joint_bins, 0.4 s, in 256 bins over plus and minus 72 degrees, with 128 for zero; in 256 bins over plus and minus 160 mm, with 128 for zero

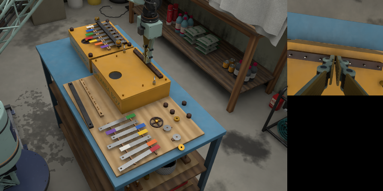R joints 9 41 79 0 61 -9, 909 -138 159, 0 0 -100, 0 -100 0, 4. Torso joints 17. Base. Camera 206 -1215 1072, 39 62 -68, 86 -51 3

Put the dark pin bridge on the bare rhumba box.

128 128 128 128 128 128 27 128 128 128 128
